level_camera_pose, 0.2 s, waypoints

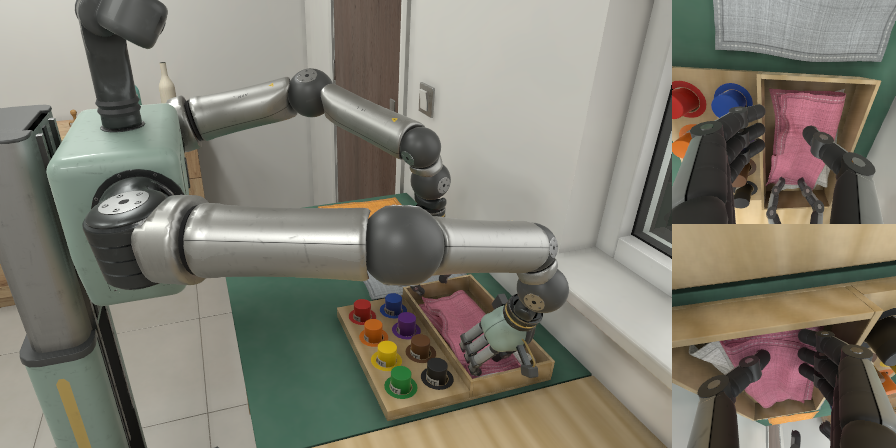R 271 689 763, -19 92 35, -96 -9 -27, 31, tips 0 -25 145, 23 25 146, 0 24 147, -23 24 147. L 188 625 936, 6 100 1, 96 -6 26, 43, tips 0 31 145, 23 -30 147, 0 -30 147, -23 -30 147. Base. Camera 721, -1 46 89, 100 2 0
R568672441481592535404491473031t500500500i500500500m500500500r500500500 L547656484506600501596494526043t500500500i500500500m500500500r500500500 B500500500

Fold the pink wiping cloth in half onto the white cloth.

R568672441481592536404491473039t500494500i500507500m500505500r500505500 L547656484506600501596494526044
